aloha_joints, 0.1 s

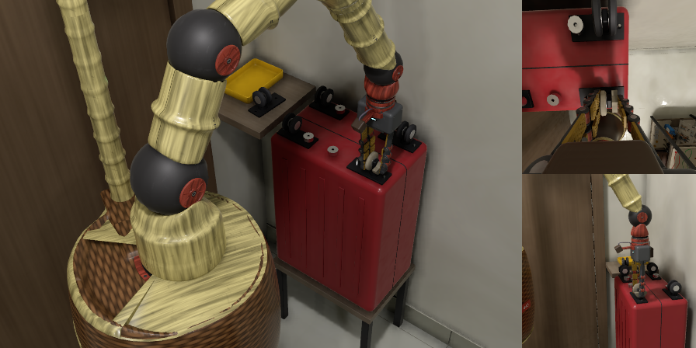R joints -20 28 38 83 0 30 -6, 572 203 42, 0 0 -100, 44 -90 0, 32. Torso joints 274. Camera -135 -844 1206, 26 67 -69, 91 -41 -5
[-0.357, 0.485, 0.665, 1.455, -0.001, 0.529, -0.102, 0.24, 0.274]

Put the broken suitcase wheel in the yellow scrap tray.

[-0.357, 0.476, 0.663, 1.459, 0.000, 0.536, -0.103, 0.00, 0.274]
